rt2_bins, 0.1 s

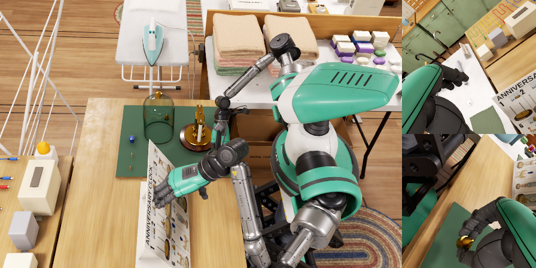R 244 -267 60, 1 0 -100, 1 100 0, 13, tips 15 31 124, 24 58 125, 7 60 125, -10 40 59, -21 39 53. L 436 240 492, 0 0 -100, -100 0 0, 96, tips 15 12 123, 21 -106 124, 4 -106 125, -13 -107 122, -28 -104 102. Base. Camera 473 801 1336, -8 -67 -73, -100 4 7

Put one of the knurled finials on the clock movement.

0 134 124 143 129 129 117 255 129 128 128 128 128 128 128 128 128 128 129 127 128 129 127 128 128 128 128 128 128 0 128 128 128 128 128 128 128 128 128 128 128 128 128 128 128 128 128 128
